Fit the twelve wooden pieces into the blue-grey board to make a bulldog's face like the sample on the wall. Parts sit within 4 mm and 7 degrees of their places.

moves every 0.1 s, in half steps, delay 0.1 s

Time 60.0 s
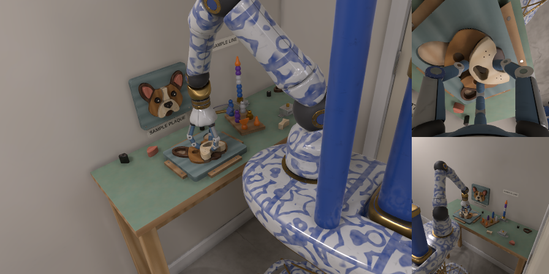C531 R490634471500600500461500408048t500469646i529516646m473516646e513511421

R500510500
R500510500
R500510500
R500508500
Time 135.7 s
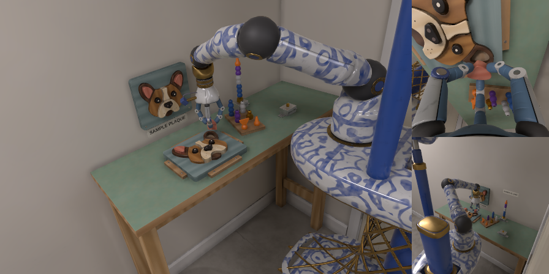C531 R493628497501600500505500600028t500478645i519511646m480511646e531540430

R498516500
R500506502
hold
hold
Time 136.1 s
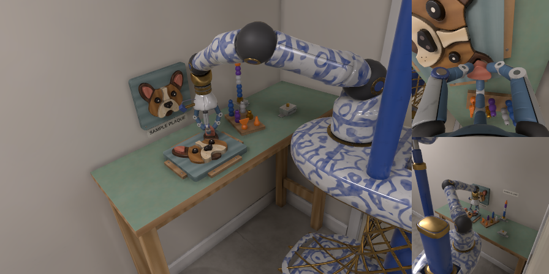C531 R491633497500600500504500600028t500478645i519511646m480511646e530542431

hold
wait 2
R502500500500498500500
R502502498500496500500
R502504498500496500500m508497497
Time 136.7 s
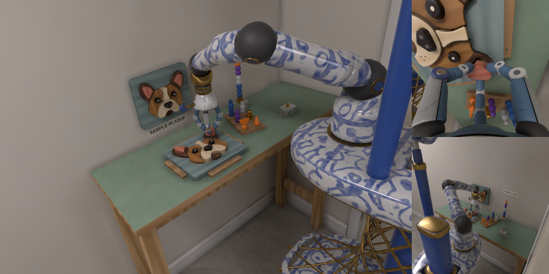C531 R491633497500600500503500600028t500478645i519511646m480511646e530542431

R500506500
R500508500
R500510500
R500510500
